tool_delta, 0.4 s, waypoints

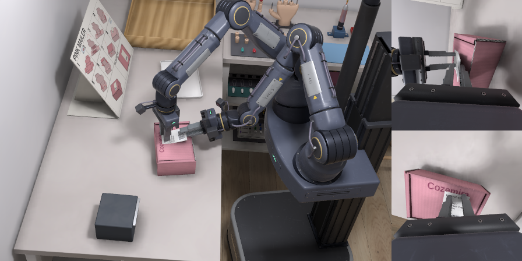R -33 1316 1293, -1 100 0, -45 -1 89, 22. L 32 1312 1303, -94 30 -12, 30 95 4, 12. Base. Camera 1393, 4 71 71, 100 -5 0

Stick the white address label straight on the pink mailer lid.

R499500505500499500501 L498501484499501500501 B500500500
